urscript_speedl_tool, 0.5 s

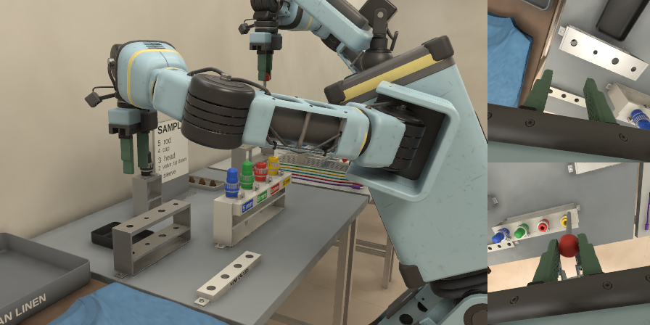R 63 100 1360, 0 100 0, 47 0 88, 26. L -218 255 925, 0 100 0, 32 0 95, 44. Base. Camera 501, 1 26 97, 100 -2 0

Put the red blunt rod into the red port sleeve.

speedl(in_tool([-0.080, -0.181, 0.049, 0.00, 0.00, 0.00]), a=5) # right
rq_move(209) # right
speedl(in_tool([0.000, 0.000, 0.000, 0.00, 0.00, 0.00]), a=5) # left
rq_move(153) # left
set_base([0.000, 0.000, 0.000])
